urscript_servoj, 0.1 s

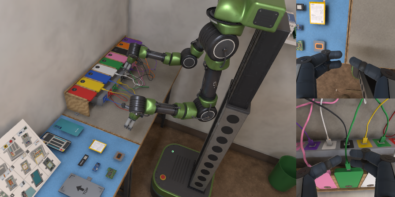R joints -17 17 81 -43 -91 -73, 625 -141 122, 32 2 -95, -5 100 0, 16, tips 0 -17 130, 12 16 131, -12 16 130. L joints 31 -13 119 38 -111 65, 380 325 127, 22 10 -97, -1 -99 -10, 14, tips 0 16 129, 12 -15 131, -12 -15 131. Torso joints 788. Base. Camera 76 1048 1063, 22 -70 -68, -92 -37 9
servoj([-0.3032, 0.2959, 1.4178, -0.7549, -1.5939, -1.2663]) # right
rq_move(223) # right
set_thumb([0.000, -0.017, 0.130]) # right
set_index([0.012, 0.016, 0.131]) # right
set_middle([-0.012, 0.016, 0.130]) # right
servoj([0.5489, -0.2306, 2.0713, 0.6554, -1.9399, 1.1353]) # left
rq_move(226) # left
set_thumb([0.000, 0.016, 0.129]) # left
set_index([0.012, -0.015, 0.131]) # left
set_middle([-0.012, -0.015, 0.131]) # left
set_torso([0.788])
set_base([0.000, 0.000, 0.0000])

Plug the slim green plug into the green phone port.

servoj([-0.3105, 0.2823, 1.4301, -0.7737, -1.5523, -1.2928]) # right
set_index([0.012, -0.016, 0.131]) # left
set_base([0.000, 0.000, 0.0001])
